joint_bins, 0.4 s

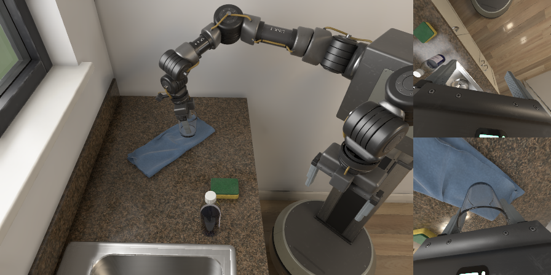R joints 111 64 -135 72 -76 26 -40, 434 -609 62, -15 15 -98, -70 -71 0, 78. L joints 143 -11 -140 85 -29 56 -166, 528 -4 308, 0 0 -100, 0 100 0, 110. Torso joints 795. Camera 974 50 850, -49 -50 -72, -72 69 1

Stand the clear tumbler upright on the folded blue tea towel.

123 127 128 126 132 129 128 167 128 128 128 127 128 128 128 255 128
